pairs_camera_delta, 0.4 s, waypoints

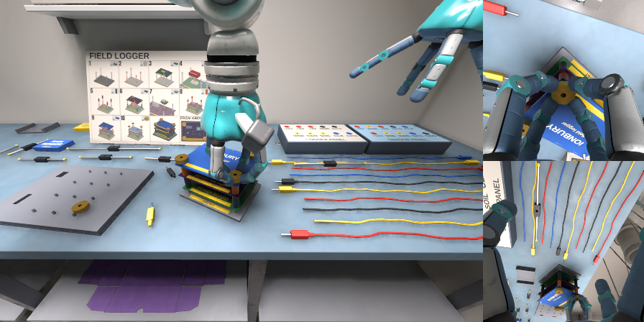R 301 -124 287, -15 83 54, -56 38 -74, 116, tips 0 -65 123, 96 0 109, 0 65 123, -96 0 109. L -11 21 261, 0 82 57, -49 49 -72, 19, tips 0 16 121, 16 0 121, 0 -16 121, -16 0 121. Base. Head 0 34. Camera 266, 0 -82 -57

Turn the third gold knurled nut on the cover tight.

R: position x=+0 y=+0 z=+1 grip=+1 index index_x=+0 index_y=+0 index_z=+0 middle middle_x=+0 middle_y=+0 middle_z=+0 ring ring_x=+1 ring_y=+0 ring_z=+1 | L: position x=+0 y=-1 z=-1 rotation rx=-0.2 ry=+40.1 rz=+27.9 grip=-1 thumb thumb_x=+0 thumb_y=+2 thumb_z=+0 index index_x=+0 index_y=+0 index_z=+0 ring ring_x=+0 ring_y=+0 ring_z=+0 | base forward=+0 left=+0 turn_left=-0.1
